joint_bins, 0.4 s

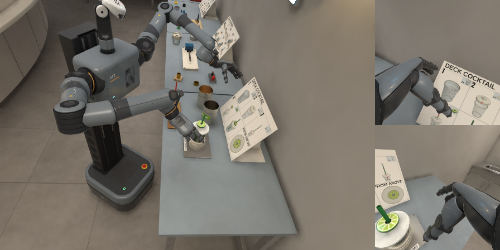R joints 96 67 -82 116 -120 65 -68, 556 -37 207, 21 39 -90, 92 -39 5, 70, tips 17 -12 122, 29 105 123, 6 44 74, -13 40 66. L joints 65 124 -71 122 -131 36 -40, 550 447 253, 77 -28 -57, -35 -94 -1, 96, tips 17 13 122, 29 -106 123, 6 -107 125, -18 -107 121. Torso joints 646. Base. Camera 806 -683 960, -28 65 -71, 86 50 12

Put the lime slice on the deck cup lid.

99 158 132 136 89 86 173 189 128 128 128 128 128 128 128 128 128 128 128 128 128 128 128 128 128 128 128 255 128 128 128 128 128 128 128 128 128 128 128 128 128 128 128 128
